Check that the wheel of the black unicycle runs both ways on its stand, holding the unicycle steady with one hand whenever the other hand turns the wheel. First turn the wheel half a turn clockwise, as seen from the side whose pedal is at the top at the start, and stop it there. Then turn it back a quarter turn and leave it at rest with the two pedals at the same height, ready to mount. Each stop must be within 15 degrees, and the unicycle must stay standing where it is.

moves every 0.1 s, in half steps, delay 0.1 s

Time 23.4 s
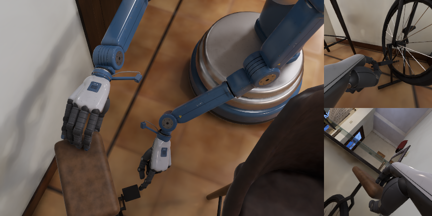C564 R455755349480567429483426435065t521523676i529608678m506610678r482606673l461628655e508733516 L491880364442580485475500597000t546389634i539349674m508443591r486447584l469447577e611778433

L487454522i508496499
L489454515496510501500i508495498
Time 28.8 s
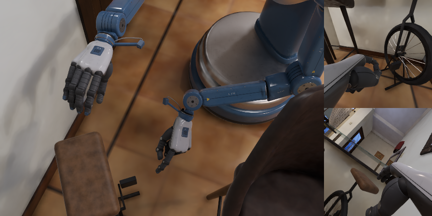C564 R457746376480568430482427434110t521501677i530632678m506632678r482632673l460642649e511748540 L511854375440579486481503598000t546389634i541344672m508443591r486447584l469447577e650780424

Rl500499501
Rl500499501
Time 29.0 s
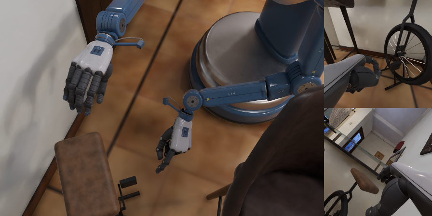C564 R457746376480568430482427434110t521501677i530632678m506632678r482632673l460641649e511748539 L511854375440579486481503598000t546389634i541344672m508443591r486447584l469447577e650780424

Rl500498501
hold
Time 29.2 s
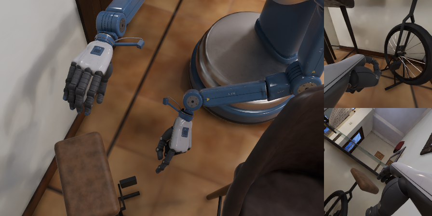C564 R457746376480568430482427434110t521501677i530632678m506632678r482632673l460639650e511748539 L511854375440579486481503598000t546389634i541344672m508443591r486447584l469447577e650780424

Rl500498501
hold
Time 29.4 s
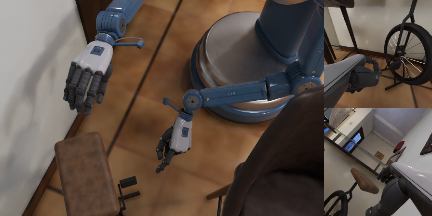C564 R457746376480568430482427434110t521501677i530632678m506632678r482632673l460638651e511748539 L511854375440579486481503598000t546389634i541344672m508443591r486447584l469447577e650780424

Rl500498501
hold
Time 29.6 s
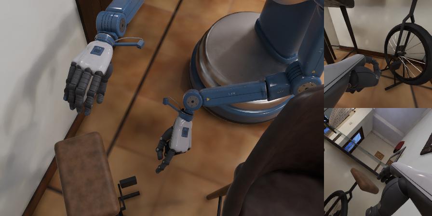C564 R457746376480568430482427434110t521501677i530632678m506632678r482632673l460637651e511748539 L511854375440579486481503598000t546389634i541344672m508443591r486447584l469447577e650780424

Rl500498501
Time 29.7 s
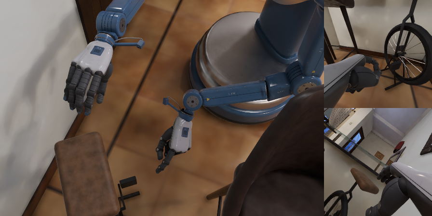C564 R457746376480568430482427434110t521501677i530632678m506632678r482632673l460636651e511748539 L511854375440579486481503598000t546389634i541344672m508443591r486447584l469447577e650780424

Rl500498501
done
